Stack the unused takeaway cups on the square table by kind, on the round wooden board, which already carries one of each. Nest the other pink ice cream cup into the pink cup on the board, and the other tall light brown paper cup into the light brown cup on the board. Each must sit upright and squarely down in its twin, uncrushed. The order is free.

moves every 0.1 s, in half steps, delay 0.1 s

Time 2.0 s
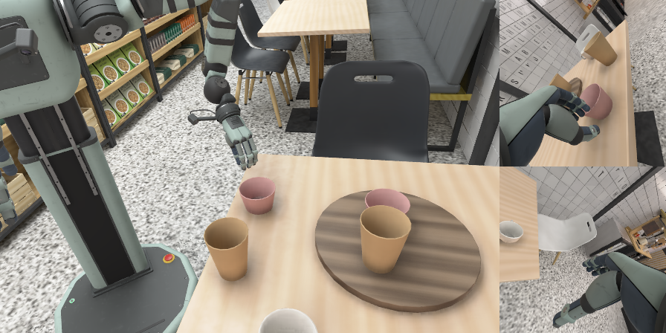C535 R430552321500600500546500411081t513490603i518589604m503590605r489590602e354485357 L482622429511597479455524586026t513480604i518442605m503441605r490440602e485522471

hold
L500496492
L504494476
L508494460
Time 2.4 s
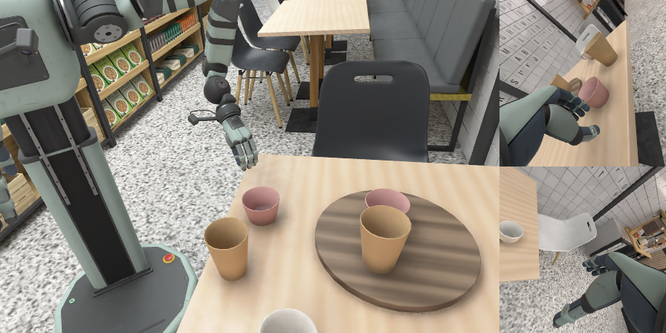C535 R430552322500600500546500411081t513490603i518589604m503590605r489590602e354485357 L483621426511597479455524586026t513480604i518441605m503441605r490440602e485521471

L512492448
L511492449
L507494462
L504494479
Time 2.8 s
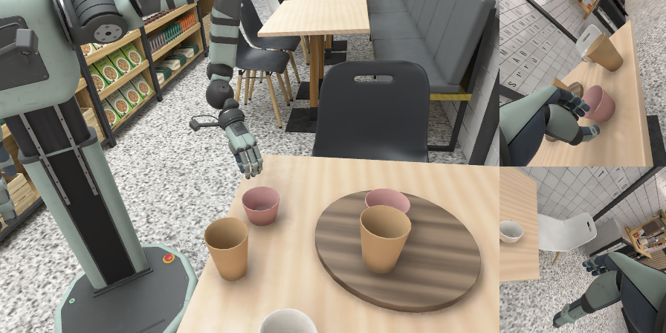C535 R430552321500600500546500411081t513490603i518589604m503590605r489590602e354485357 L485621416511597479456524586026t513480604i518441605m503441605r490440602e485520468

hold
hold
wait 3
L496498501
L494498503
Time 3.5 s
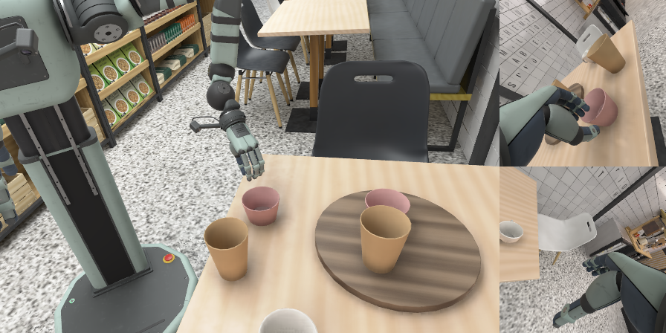C535 R430552322500600500546500411081t513490603i518589604m503590605r489590602e354485357 L485620415511597479456524586026t513480604i518441605m503441605r490440602e485519468

hold
hold
L497498497
L500498480499498499500
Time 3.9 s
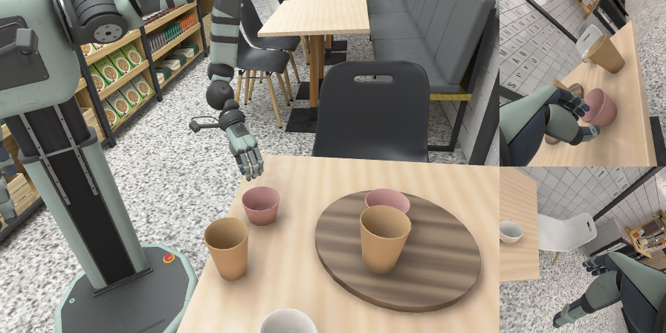C535 R430552322500600500546500411081t513490603i518589604m503590605r489590602e354485357 L485620415511597479456524586026t513480604i518441605m503441605r490440602e485519468

L505498463
L507498459
L504498465
L500498480
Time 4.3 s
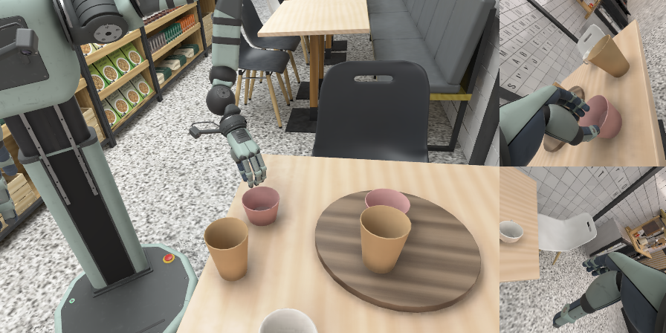C535 R430552321500600500546500411081t513490603i518589604m503590605r489590602e354485357 L487620407512597478455524586026t513480604i518441605m503441605r490440602e485521467

hold
L499498501
hold
L497500500t500499500i500501500m500501500r500502500
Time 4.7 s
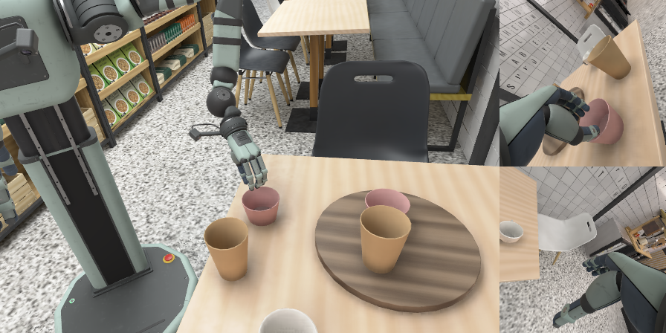C535 R430552322500600500546500411081t513490603i518589604m503590605r489590602e354485357 L487620406511597478455524586026t513480604i518441605m503441605r490440602e485521467

L496516501t500495500i500505500m500504500r500505500
L496534501r500505500e496550538
L497540503t500496500i500505500m500505500r500505500e492562554
L497534503t500496500i500505500m500505500r500505500e481560557
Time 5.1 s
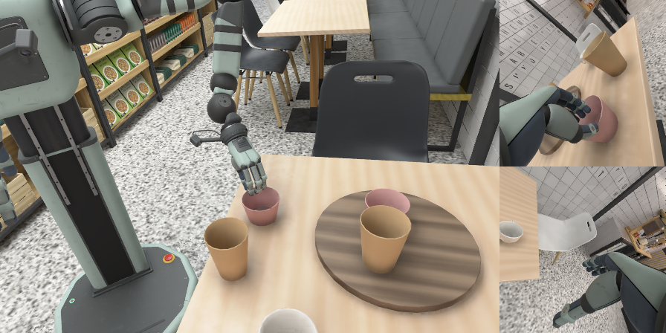C535 R430552322500600500546500411081t513490603i518589604m503590605r489590602e354485357 L486627406511597478455524586017t513475604i518446605m504445605r490446602e484530474

L497520503t500502500i500505500m500505500r500505500
Li500505500m500505500r500505500
Li500505500m500505500r500505500
Li500505500m500505500r500505500
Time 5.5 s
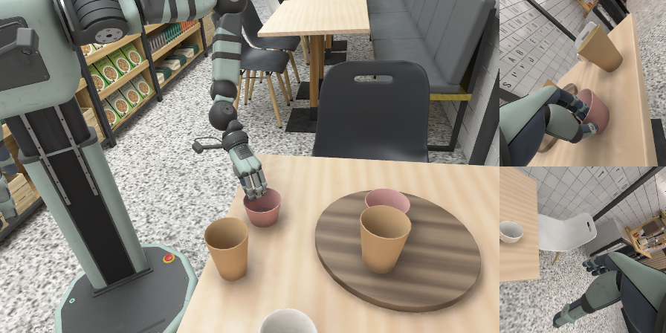C535 R430552322500600500546500411081t513490603i518589604m503590605r489590602e354485357 L486629406512597478456525586012t513477604i518452606m504451605r490452602e482535479

Li500506500m500505500r500505500
L499498501m500505500r500504500
Lt500495500i500503499m500501500
Lt500493499i500503498m500500499
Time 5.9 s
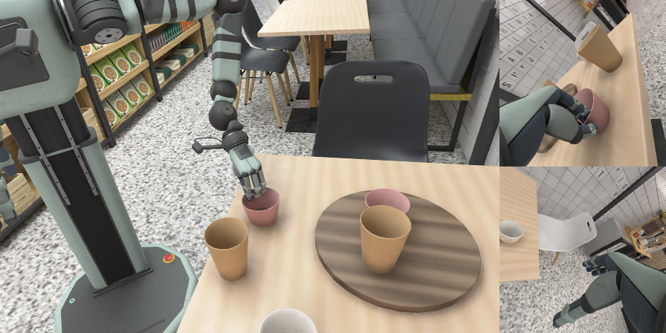C535 R430552322500600500546500411081t513490603i518589604m503590605r489590602e354485357 L486629406511597478456525586006t513476604i518458605m504457605r490457602e482535479

Lt500497500i500501500m500502500
Lt500499500m500501500r500502500
Lt500496499i500503499r500505500
Lt500496499
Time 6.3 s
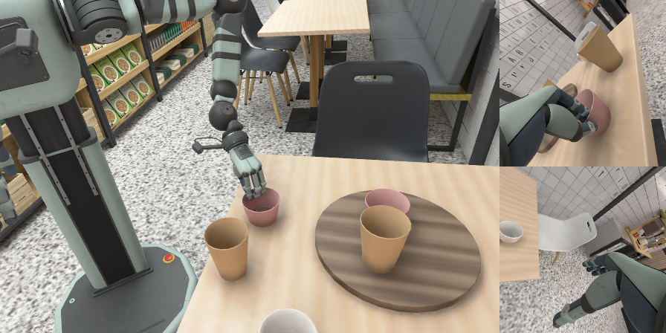C535 R430552322500600500546500411081t513490603i518589604m503590605r489590602e354485357 L486629406511597478456525586003t513474604i518459605m504458605r489459603e482535479

L499494501t500494499i500503499m500502500r500502499
L500476500i500501500r500502499
L507454496
L528436491500496500500
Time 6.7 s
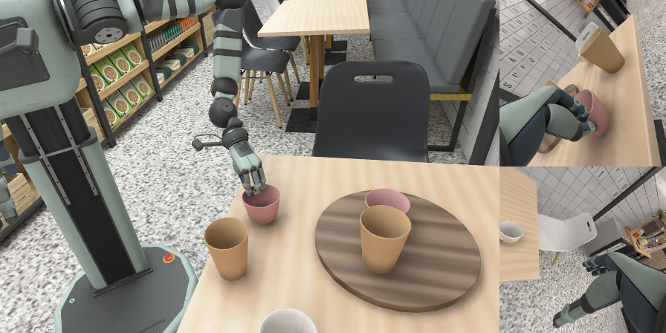C535 R430552322500600500546500411081t513490603i518589604m503590605r489590602e354485357 L487625406511597478455524586002t513474605i518459605m504459605r489461603e485526471

L549426487500490500500
L569430484500488500500
L583444481500488500500
L590458479500488500500
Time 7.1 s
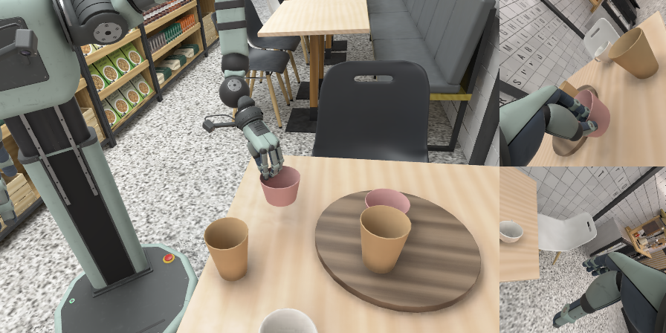C535 R430552321500600500546500411081t513490603i518589604m503590605r489590602e354485357 L502611402513597479449524582002t513473605i518459605m504459605r489461603e483508459

L593468479500488500500
L596474476500488500500
L596478476500488500500e506510486
L595484478500488500500
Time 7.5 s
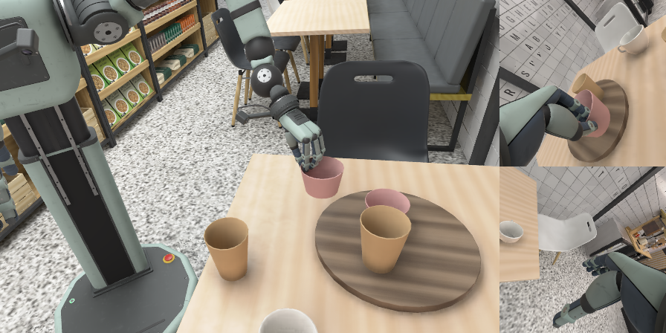C535 R430552322500600500546500411081t513490603i518589604m503590605r489590602e354485357 L524606396514597480442524578002t513473605i518459605m504460605r489461603e483505455

L596488479500486500500
L593494479500488500500
L585496479501490499500
L565498485500492497500
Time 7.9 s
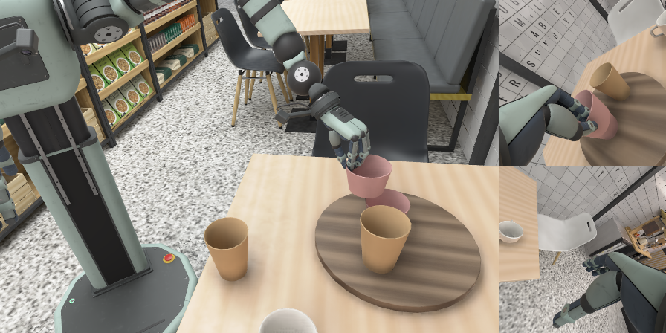C535 R430552322500600500546500411081t513490603i518589604m503590605r489590602e354485357 L544605391515597482436523573002t513473605i518459605m504459605r489461603e485512449

L541498490
L518498498
hold
hold
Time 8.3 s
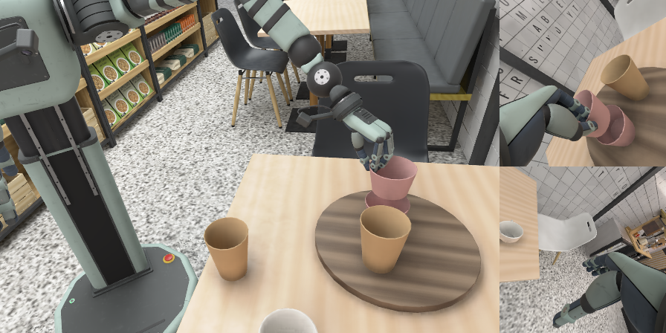C535 R430552322500600500546500411081t513490603i518589604m503590605r489590602e354484357 L550606390516597482435524572002t513473605i518459605m504459605r489461603e486516447

hold
L494518494503498500500
L494538489506498500500
L496548490506500500500
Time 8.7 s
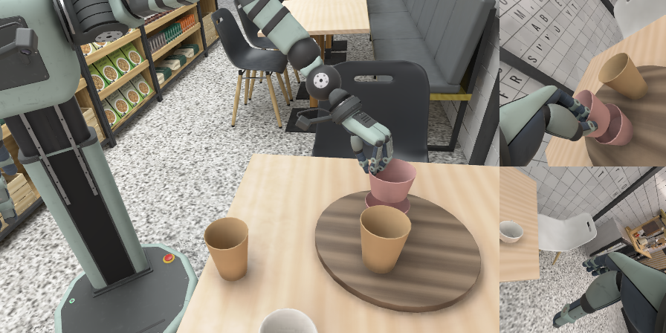C535 R430552322500600500546500411081t513490603i518589604m503590605r489590602e354485357 L550610388516597484434523572002t513473605i518459605m504459605r489461603e486519444

L497548497
L497538500501500499500
L497524503
L496510501
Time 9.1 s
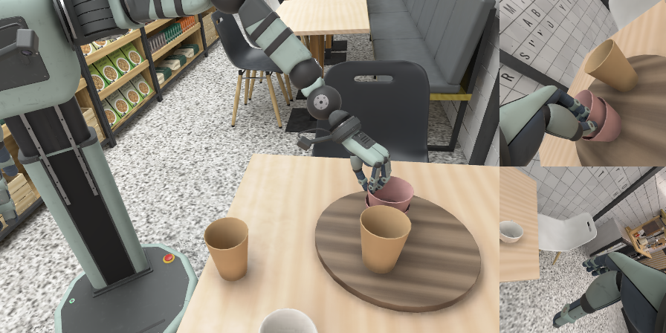C535 R430552322500600500546500411081t513490603i518589604m503590605r489590602e354484357 L550619388516598486434521572002t513473605i518459605m504460605r489461603e487526440

hold
hold
hold
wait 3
L497494500
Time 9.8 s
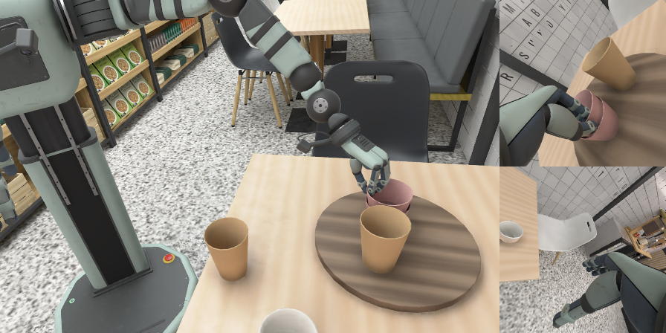C535 R430552322500600500546500411081t513490603i518589604m503590605r489590602e354485357 L550620388516598486434522572002t513473605i518459605m504460605r489461603e487526440

hold
hold
hold
Lt499497500i500502500
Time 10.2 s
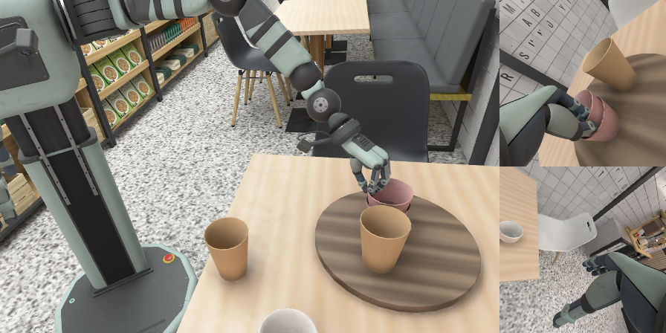C535 R430552322500600500546500411081t513490603i518589604m503590605r489590602e354485357 L550619388516598486434522572002t513473605i518459605m504460605r489461603e487526440

Lt500499500i500499500r500501500
Lt500501500m500499500r500499500
hold
Lt500501499i500499500m500498500r500498500
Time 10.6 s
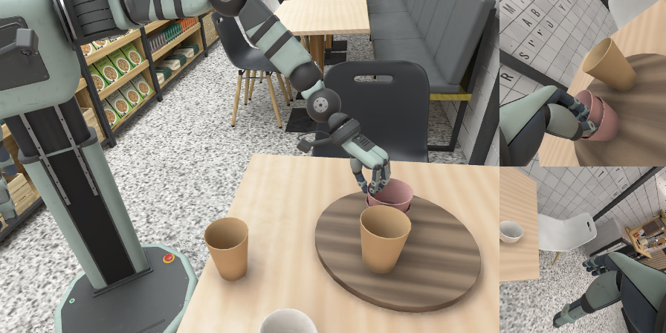C535 R430552322500600500546500411081t513490603i518589604m503590605r489590602e354485357 L550619388516598486434522572004t513475605i518458605m504459605r489460603e487526440

Lt500501500i500499501m500498500r500498500
Lt500505500i500494501m500494500r500494500
Lt500504500i500491500m500491500r500492500
Lt500502500i500491500m500492501r501494499
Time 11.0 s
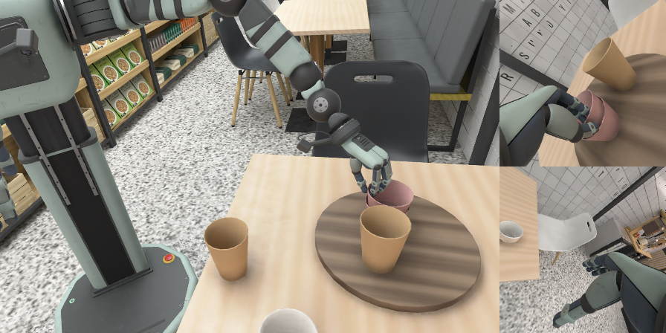C535 R430552322500600500546500411081t513490603i518589604m503590605r489590602e354485357 L550619388516598486434522572013t513478605i518453606m504453605r489455603e487526440

Lt500499500i500495500r501493500
Lt500497500m500498500
Lt500496500r500496500
hold
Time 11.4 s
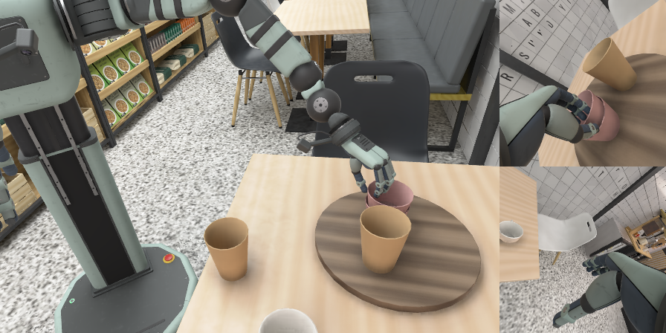C535 R430552322500600500546500411081t513490603i518589604m503590605r489590602e354485357 L550619388516598486434522572015t513475605i518448606m503448605r490447602e487526440

Lt500497500
hold
L494486503t500502499i500497499m500496500r500497500
L487464504t500506499i500494499m500493500r500494500
L465448502500502500500t500506500
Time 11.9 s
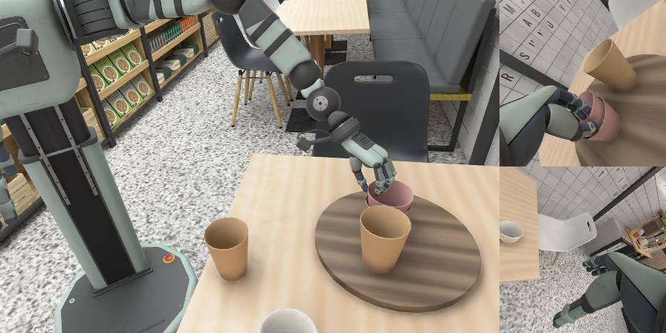C535 R430552321500600500546500411081t513490603i518589604m503590605r489590602e354484357 L549616388516598486434522572019t513476604i518445605m503445605r490444602e486522441

L435444492499506501500
L412452484499508501500
L402462477500510500500e485444513
L399474474500510500500e486458506
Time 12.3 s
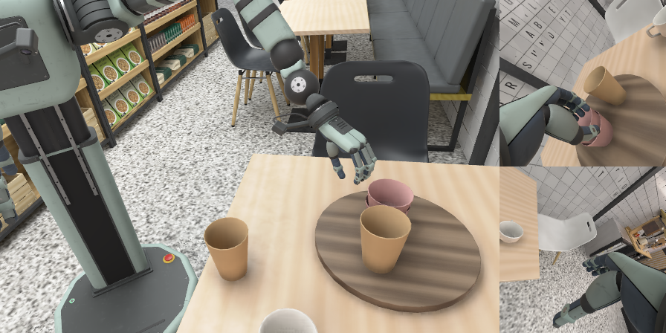C535 R430552322500600500546500411081t513490603i518589604m503590605r489590602e354485357 L532606385516598484438522575026t513480605i518442605m503441605r490441602e484508446

L398480473500510500500e486464494
L398486473501510501500e487472487
L395490470499512501500
L395494470499512501500
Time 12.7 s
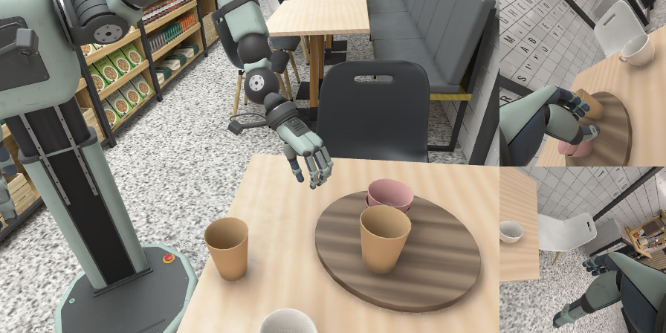C535 R430552322500600500546500411081t513490603i518589604m503590605r489590602e354485357 L510603379514598483444522580026t513480605i518442605m503441605r490441602e481501444

L398496470499510501500
L398500470499510501500
L398506470500510500500
L401512470500510500500
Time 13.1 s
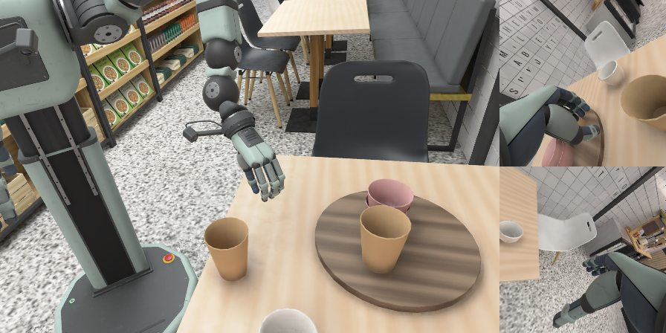C535 R430552322500600500546500411081t513490603i518589604m503590605r489590602e354485357 L488603373512598481450522584026t513480605i518442605m503441605r490441602e478499436

L404520473499510501500
L421522478499508501500
L448522485e498528462
L470518493499502499500
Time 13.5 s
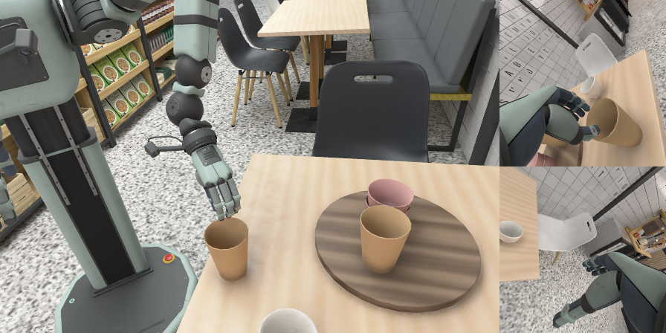C535 R430552321500600500546500411081t513490603i518589604m503590605r489590602e354485357 L471608368510598480455522586026t513480605i518442605m503441605r490441602e477503426

L487508499
hold
hold
hold
L497516506t500496500i499502500m500503500r500504500
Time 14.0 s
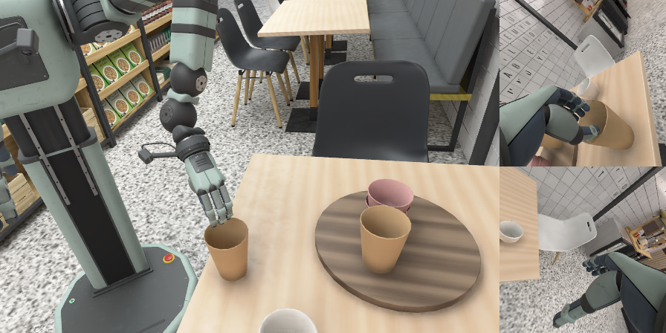C535 R430552322500600500546500411081t513490603i518589604m503590605r489590602e354485357 L470609368511597480455523586026t513480605i518442605m503441605r490441602e477505424

L497534509t500494500i499504500m500505500r500505500
L499540507m500505500r500505500
L499534504t500495500i500504500m500505500r500505500
L496520501t500502500i500504500m500505500r500505500
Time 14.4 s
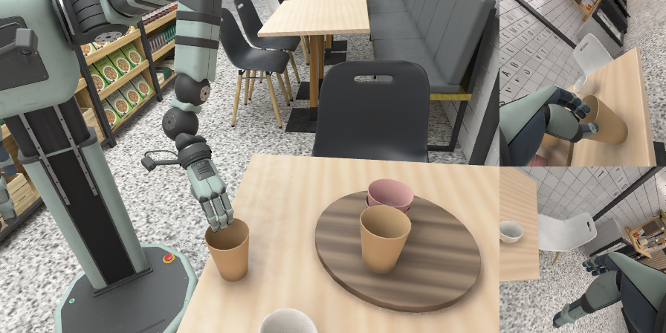C535 R430552322500600500546500411081t513490603i518589604m503590605r489590602e354485357 L470616369511597480455523586016t513475605i517445605m503446605r490446602e478512422

Lm500505500r500505500
Li500504500m500505500r500505500
L499498501i500504500m500505500r500505500
Li500504500m500505500r500505500
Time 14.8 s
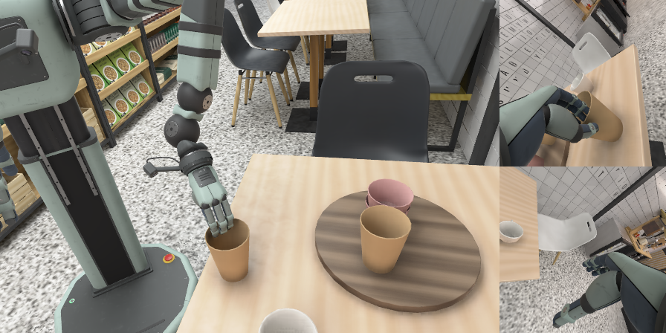C535 R430552322500600500546500411081t513490603i518589604m503590605r489590602e354484357 L470618369511597480455523586013t513477605i517450605m503452605r489453602e478513421

Li500504500m500505500r500505500
Li500504500
Li500504500
Lt500497500i500502500
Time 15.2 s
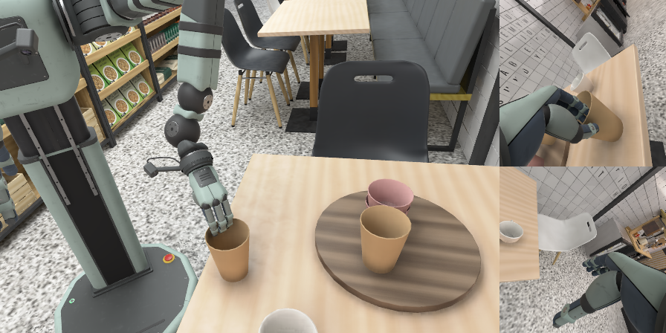C535 R430552322500600500546500411081t513490603i518589604m503590605r489590602e354485357 L470618369511597480455523586008t513477605i517455605m503458605r489458602e478513421

Lt500493499i500501499m500502499
Lt500497500i500501500m500501500
Lt500496500i500502500
Lt500495500m500499500
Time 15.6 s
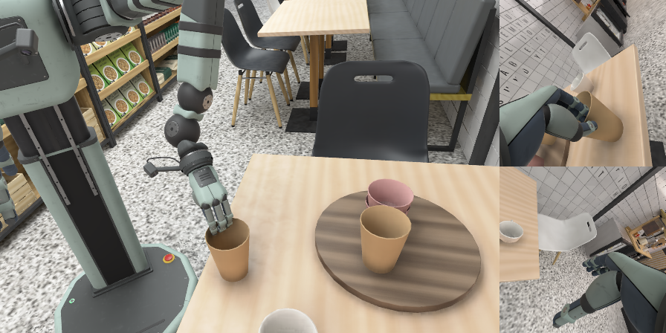C535 R430552322500600500546500411081t513490603i518589604m503590605r489590602e354485357 L470618369511597480455523586003t513473604i517456605m503459605r489458602e478513421

Lt500494500
Lt500496499i500502499m500501499r500503500
L499500501i500503499r500503499
Lm500502500
